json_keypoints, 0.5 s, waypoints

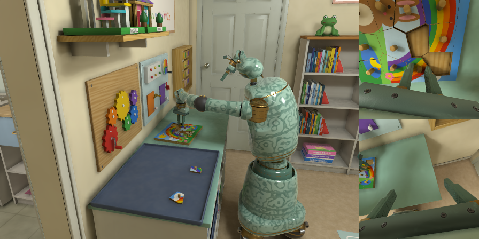R 391 -397 298, 56 0 -83, 1 -100 0, 110. L 638 -29 34, 0 0 -100, 92 -39 0, 26. Base. Camera 214 1615 686, 24 -91 -34, -97 -25 -1
{"right": {"points": [324.0, -397.6, 397.0, 390.8, -332.1, 297.7, 391.6, -462.1, 297.5]}, "left": {"points": [637.8, -29.5, 154.3, 658.7, -38.3, 34.2, 616.3, -20.6, 34.3]}, "base": [0.0, 0.0, 0.000]}

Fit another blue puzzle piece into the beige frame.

{"right": {"points": [323.7, -397.5, 396.6, 390.7, -332.0, 297.4, 391.4, -462.0, 297.2]}, "left": {"points": [618.3, 20.0, 197.2, 637.1, 7.1, 77.1, 599.5, 33.5, 77.2]}, "base": [0.0, 0.1, 0.000]}
